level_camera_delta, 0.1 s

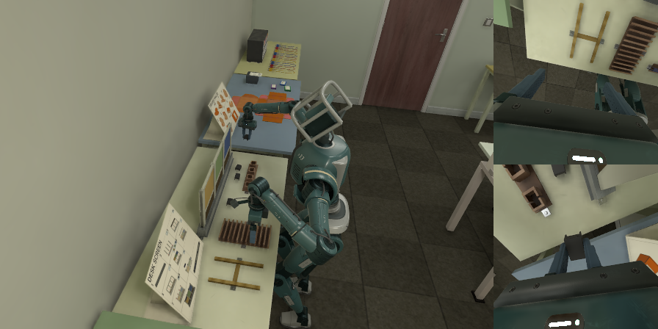R 60 1184 1960, -1 100 0, -93 -1 35, 28. L 81 990 953, 0 100 0, 16 0 99, 110. Base. Camera 1342, 3 58 81, 100 -5 0

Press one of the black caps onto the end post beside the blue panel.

R495447498500499500472 L500500500
